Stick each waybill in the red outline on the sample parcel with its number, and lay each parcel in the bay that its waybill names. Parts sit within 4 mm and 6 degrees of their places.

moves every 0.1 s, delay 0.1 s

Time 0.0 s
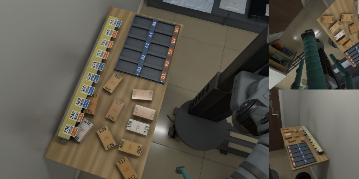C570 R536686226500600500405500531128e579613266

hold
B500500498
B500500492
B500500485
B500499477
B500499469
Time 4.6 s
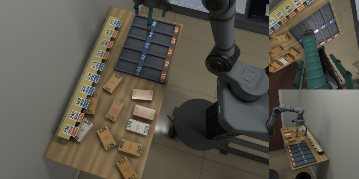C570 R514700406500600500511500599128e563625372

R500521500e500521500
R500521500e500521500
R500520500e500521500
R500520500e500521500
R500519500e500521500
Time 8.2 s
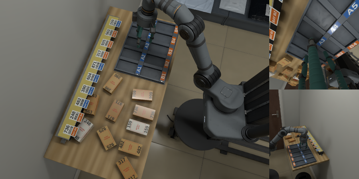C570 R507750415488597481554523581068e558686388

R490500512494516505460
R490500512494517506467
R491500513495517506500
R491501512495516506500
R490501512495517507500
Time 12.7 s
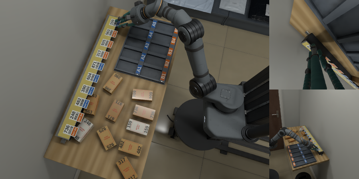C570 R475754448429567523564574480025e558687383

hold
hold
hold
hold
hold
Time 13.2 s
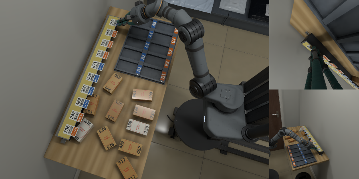C570 R476754448429567523564574479005e558687383

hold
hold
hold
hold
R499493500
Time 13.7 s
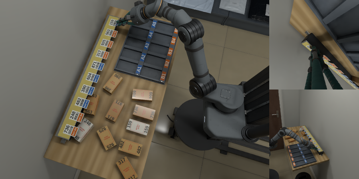C570 R475754448429567522564574480005e558687383

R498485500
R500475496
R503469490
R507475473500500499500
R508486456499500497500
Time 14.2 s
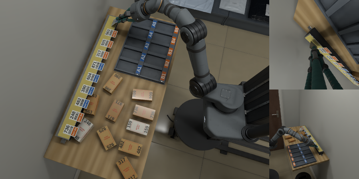C570 R476742443429567522564574479006e560682377

R508496447499500497500
R509501445499500496500
R510503445498500496500
R509503445498500496500
R509504445499499496500
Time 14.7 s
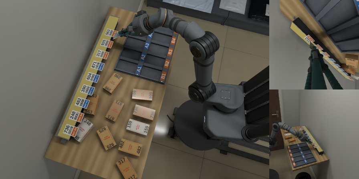C570 R481741414433571522567571478005e566673354

R509504445499499496500
R509503445498500496500
R509503444498500495500
R509503445499500496500
R510503445499500496500
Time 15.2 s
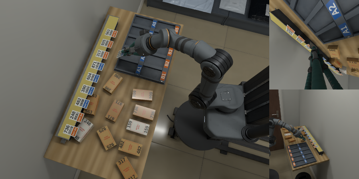C570 R485742385437575520572566477005e574670332

R510503445499500496500
R509503445498500496500
R509503445498500496500
R509502446499500496500
R509502446499500496500
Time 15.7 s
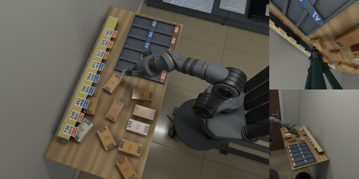C570 R490743356442579519576561476005e583669314

R509502446499500497500
R509502446499500497500
R509502446498500497500
R508502446498500496500
R508502446499500496500
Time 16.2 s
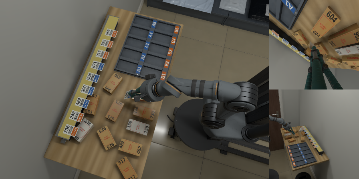C570 R494744327447583517579556475005e590669302

R509502445499500497500
R509502445498500497500
R509504448
R509506453499500498500
R509511467499500498500
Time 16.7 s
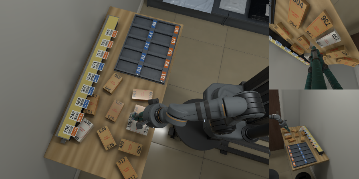C570 R499746299451586516582552474005e592670294

R509516483
R509517494
R510513497
R507507498
hold
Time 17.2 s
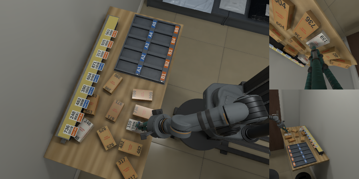C570 R504753293452586516582551473005e594670292

hold
R500500500
hold
hold
hold
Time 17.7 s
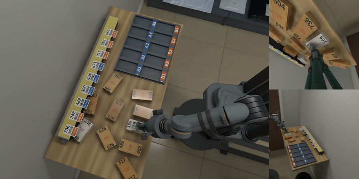C570 R504753293452586516582550473004e594670292

R502503500500500499500
R504506499
R504508499499500499500
R504509499499500498500
R503508500
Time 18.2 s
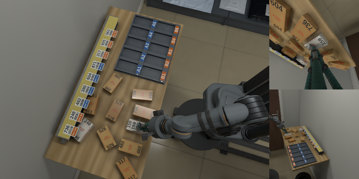C570 R506756293454587515583549473004e594670292

R502508499500500499500
R502508499
R502508499500500499500
R501509499502500498500
R500508499505500498500
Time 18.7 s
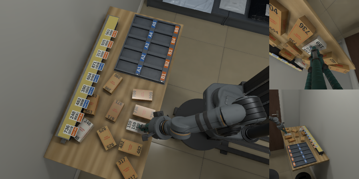C570 R506761293456588516584547473004e592670291

R499505499
hold
R500503500500500499500
hold
hold
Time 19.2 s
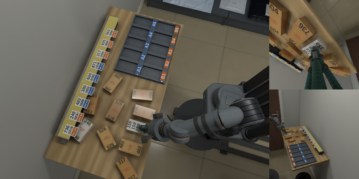C570 R506761293456588519584548475004e591671290

R500503500500500499512
hold
hold
hold
hold
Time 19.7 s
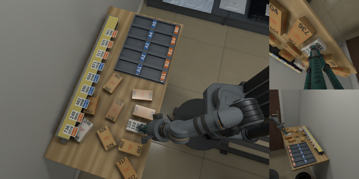C570 R506762292457588519585547475016e590671290

hold
R500501500499500500500
R500502501494500502500
R501502502490500503500
R501502502492500502500
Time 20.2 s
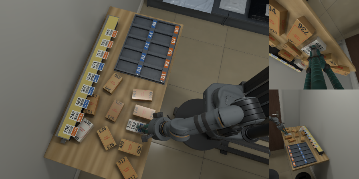C570 R506761293454588513583547472017e592670292

R500502501
hold
hold
R499502500500500500512
hold
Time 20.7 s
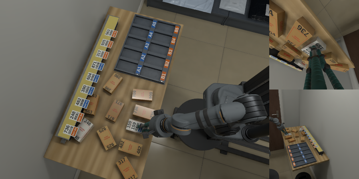C570 R507761293454588510583547470017e593670293

hold
hold
hold
hold
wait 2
R501500499503500499500
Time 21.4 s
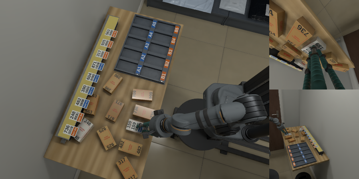C570 R507761293454588510583547470028e593670293

R504496498505500498500
R509494496
R511492496
R508495498
hold
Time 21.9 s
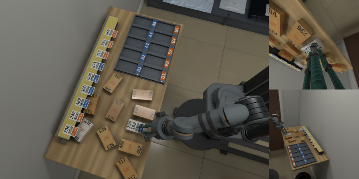C570 R510759292455588514584547472030e597670292

hold
R500500500
hold
hold
hold
R489500503501500502500
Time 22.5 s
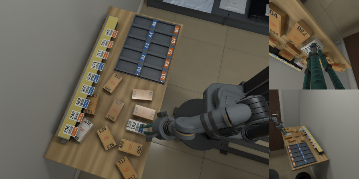C570 R510759291455588514584547472030e597670292

R479500505502500504500
R482505504
R492509502
R498506501
hold
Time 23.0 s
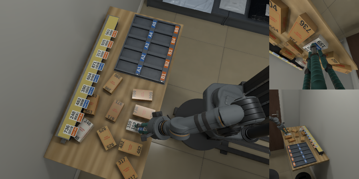C570 R504760293452586516582550473030e591670291

R499497501
R495492502
R480492507
R468498510
R474507508
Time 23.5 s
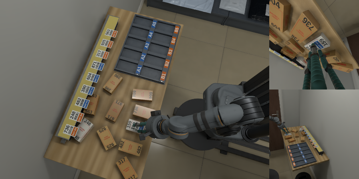C570 R499758295452586516582550473030e585671292

R490511503
hold
R502503500
R500503500
hold
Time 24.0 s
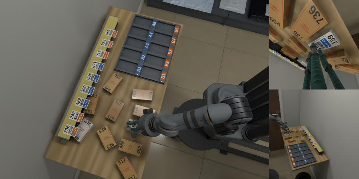C570 R494760296452586516582550473029e582672292

R500500500500500500497
R497488503
R492476508500500501500
R480477520501500504500
R468486531502500507500
R461494537503500508500
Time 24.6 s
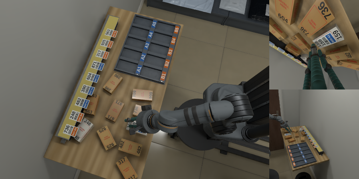C570 R488753302449584517580554474026e580671296

R460497538503500508500
R461497537503500509500
R461498538502500509500
R461498538502499509500
R461498538503499509500
